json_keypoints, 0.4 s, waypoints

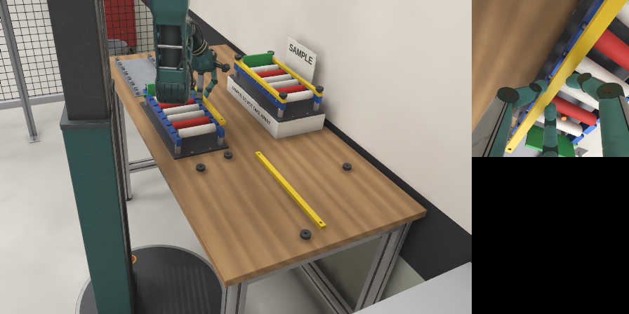R 201 305 100, 0 0 -100, -96 -27 0, 34, tips 0 -13 154, 28 16 154, -26 15 153. Base. Camera 16 -981 756, 20 80 -57, 98 -19 7
{"arm": {"points": [200.9, 305.6, 220.2, 226.6, 312.7, 100.2, 174.5, 298.0, 100.3], "thumb": [0.0, -13.3, 154.4], "index": [28.2, 16.3, 153.8], "middle": [-26.2, 15.1, 153.4]}, "base": [0.0, 0.0, 0.000]}

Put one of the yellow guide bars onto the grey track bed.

{"arm": {"points": [200.5, 305.2, 216.1, 219.0, 310.3, 96.0, 181.4, 299.7, 96.2], "thumb": [0.0, -0.5, 146.7], "index": [25.7, 15.0, 153.1], "middle": [-23.2, 13.1, 152.5]}}
